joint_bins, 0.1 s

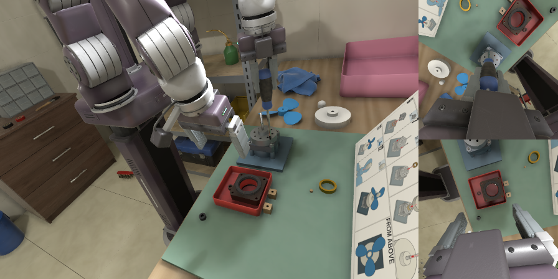R joints 18 9 36 105 26 35 -124, 380 -232 214, 3 26 -97, 99 -10 1, 94. L joints -33 24 23 82 0 51 -32, 426 -48 259, -1 0 -100, -91 -42 0, 29. Torso joints 799. Base. Camera 584 -545 497, -49 66 -57, 87 43 -24

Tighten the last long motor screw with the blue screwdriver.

128 128 128 128 128 128 128 255 128 128 128 128 128 127 174 1 128 128 128 128
